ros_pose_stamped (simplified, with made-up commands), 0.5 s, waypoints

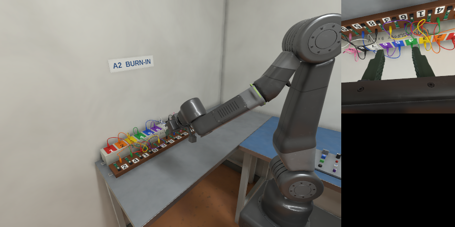R 511 163 1037, 70 -9 -71, 13 99 0, 45. Base. Camera 0 564 1406, 73 -57 -39, -64 -77 -7
pose: {position: {x: 0.5109, y: 0.1631, z: 1.0369}, orientation: {x: 0.061, y: 0.922, z: -0.023, w: 0.382}}
gripper: {position: 0.0446}
base: {forward: 0.0000, left: 0.0000, turn_left: 0.000}

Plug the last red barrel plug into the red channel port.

finished: true
